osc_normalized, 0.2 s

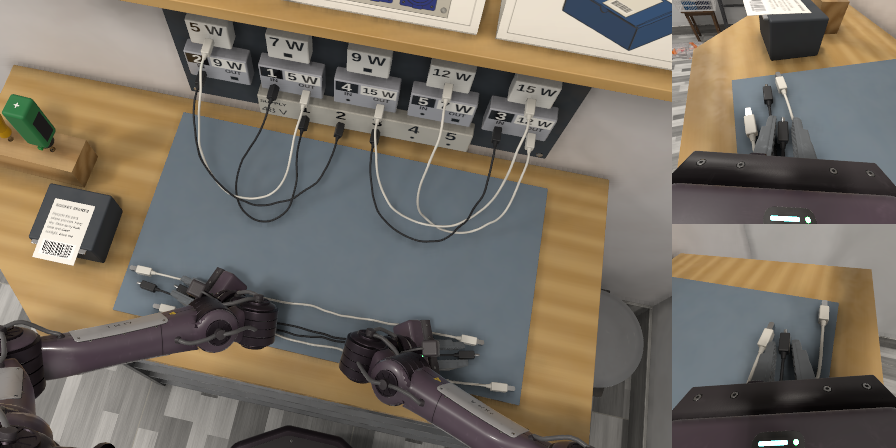R 398 -239 21, 28 -78 -56, -94 -34 0, 20. L 409 262 28, 27 77 -57, 94 -33 0, 20. Base. Camera 149 -69 1202, 35 7 -93, 21 -98 0

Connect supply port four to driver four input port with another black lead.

[0.006, -0.026, 0.000, 0.000, 0.000, 0.000, 0.64, -0.011, -0.028, 0.000, 0.000, 0.000, 0.000, 0.64, 0.000, 0.000, 0.000]
